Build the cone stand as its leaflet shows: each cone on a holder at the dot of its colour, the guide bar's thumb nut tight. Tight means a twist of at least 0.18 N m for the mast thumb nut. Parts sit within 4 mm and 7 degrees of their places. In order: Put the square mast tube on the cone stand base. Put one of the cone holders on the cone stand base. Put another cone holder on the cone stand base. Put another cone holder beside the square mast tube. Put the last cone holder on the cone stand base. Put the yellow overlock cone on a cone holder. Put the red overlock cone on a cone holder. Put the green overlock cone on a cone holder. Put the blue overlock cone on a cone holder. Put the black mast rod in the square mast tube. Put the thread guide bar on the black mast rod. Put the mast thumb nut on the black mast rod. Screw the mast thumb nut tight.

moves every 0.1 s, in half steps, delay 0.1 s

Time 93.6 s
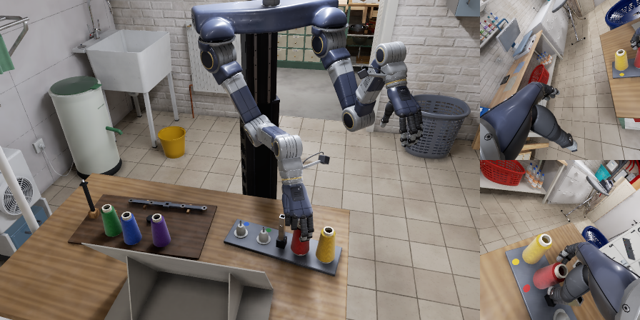C534 R540693439500600501518501402057t515511625i524583626m506583626r490540566l478539560e514667535 L615647491500600500473500596096t515512623i521394624m504394625r487393622l472396602e605664550

R479414505500506500500
R454418509500510500500
R423440514500512500500
R399468516500514500500
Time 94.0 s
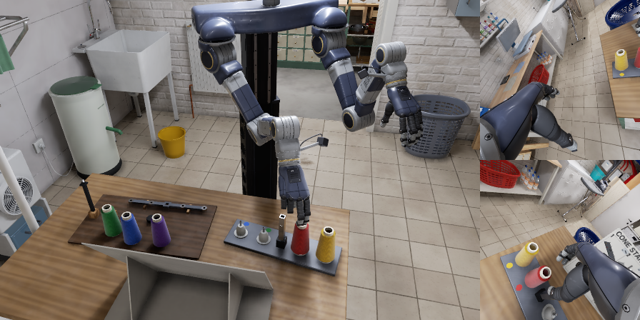C534 R535677440500600500514500401057t515511625i524583626m506583626r490540566l478539560e516664532 L615647491500600500474500596096t515512623i521394624m504394625r487393622l472396602e605664550

R391488517500516500500e480512500
R391500517502516501500e478514504
R393504518502514501500e474514501
R391506517500514500500
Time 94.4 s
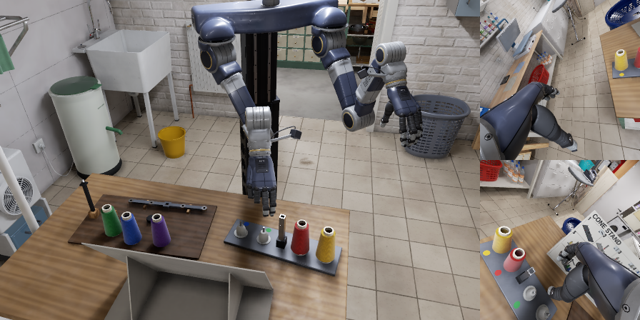C534 R513673444500600500502500400057t515511625i524583626m506583626r490540566l478539560e512667532 L615647491500600500474500596096t515512623i521394624m504394625r487393622l472396602e605664550

R390506519500516500500
R390504519500516500500
R391504517500516500500
R393506518500514500500
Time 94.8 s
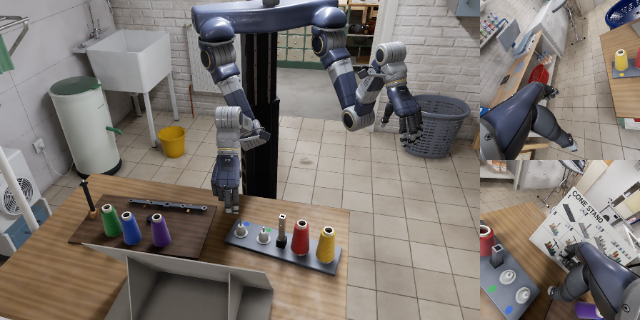C534 R489674448500600500491500400057t515511625i524583626m506583626r490540566l478539560e505670533 L615647491500600500474500596096t515512623i521394624m504394625r487393622l472396602e605664550

R393506518500514500500
R393504518500516500500
R393504518502516501500e478494479
R393506518502516501500e478492476
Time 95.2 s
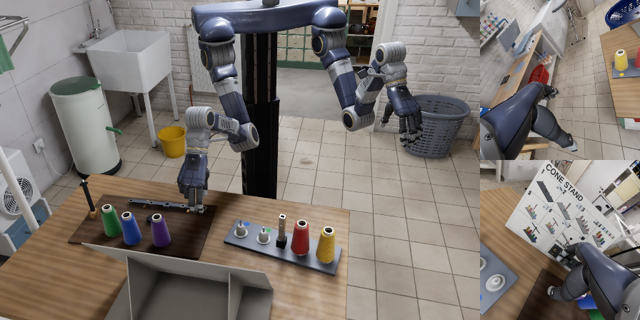C534 R466676452501600500480500402057t515511625i524583626m506583626r490540566l478539560e499671530 L615647491500600500474500596096t515512623i521394624m504394625r487393622l472396602e605664550

R391506517499516502500e472492474
R390504519499514502500
R393504518500514500500
R394504520500516500500
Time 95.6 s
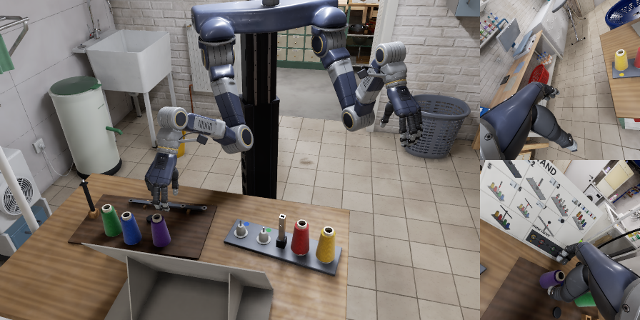C534 R442677456500600500469500405057t515511625i524583626m506583626r490540566l478539560e493669525 L615647491500600500474500596096t515512623i521394624m504394625r487393622l472396602e605664550

R393504518499516502500
R393504518499516502500
R393506518500516500500
R394508520500516500500
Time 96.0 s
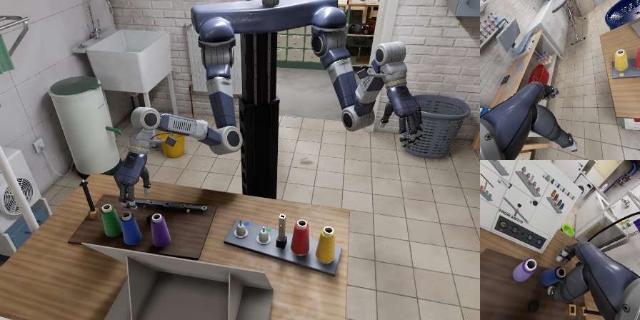C534 R418678459500600500458500409057t515511625i524583626m506583626r490540566l478539560e483666518 L615647491500600500474500596096t515512623i521394624m504394625r487393622l472396602e605664550

R394512520499514502500e450476476
R409518516499512502500
R436524513499510502500
R464520509
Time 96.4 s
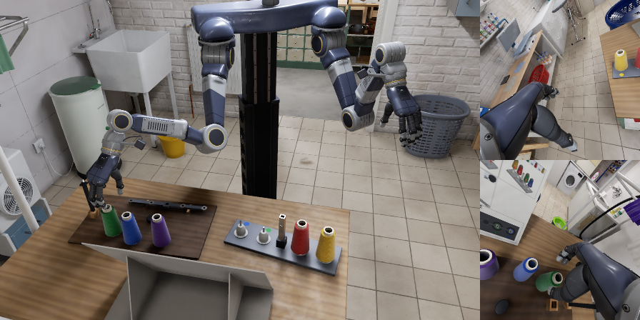C534 R396682463501600500448501414057t515511625i524583626m506583626r490540566l478539560e471661513 L615647491500600500474500596096t515512623i521394624m504394625r487393622l472396602e605664550

R488508503
hold
hold
hold
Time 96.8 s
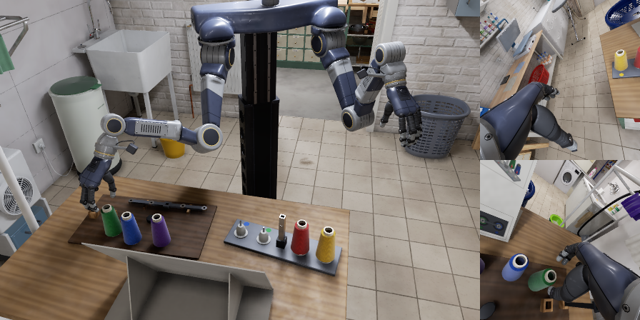C534 R391684464500600500447500416057t515511625i524583626m506583626r490540566l478539560e469661514 L615647491500600500473500596096t515512623i521394624m504394625r487393622l472396602e605664550

hold
hold
R502498504
hold
R503498502
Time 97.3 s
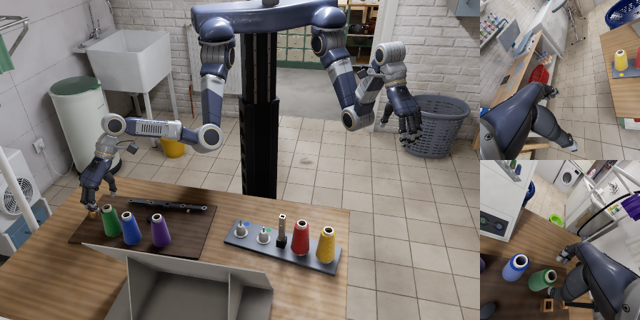C534 R391684464500600500447500416057t515511625i524583626m506583626r490540566l478539560e469661514 L615647491500600500474500596096t515512623i521394624m504394625r487393622l472396602e605664550

hold
hold
R500514503
R502532504500502500500
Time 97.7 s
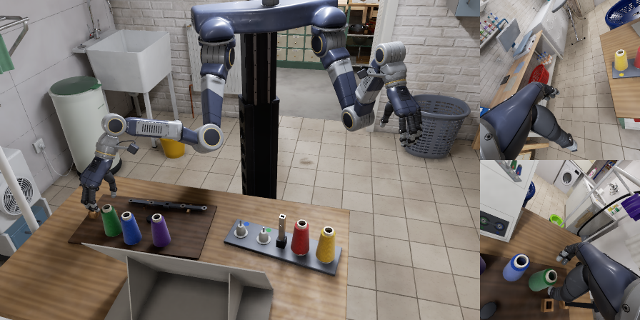C534 R392685464500600500447500416057t515511625i524583626m506583626r490540566l478539560e469661514 L615647491500600500474500596096t515512623i521394624m504394625r487393622l472396602e605664550

R502542504
R500542503t500503500i500496500m500495500
R500534503t500504500m500494500
R500524503t500504500i500495500m500494500
